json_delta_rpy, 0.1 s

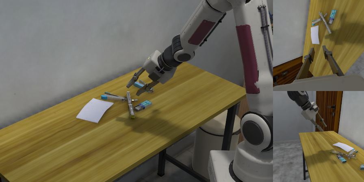R 388 -389 194, 53 -37 -76, -78 15 -61, 35. Camera 411 1055 1033, -2 -86 -51, -100 0 3

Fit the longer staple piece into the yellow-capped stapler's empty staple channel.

{"arm": {"position": {"x": -0.5, "y": -19.3, "z": -8.1}, "rotation": {"roll": -2.7, "pitch": 0.9, "yaw": 6.6}, "grip": 0.12}}
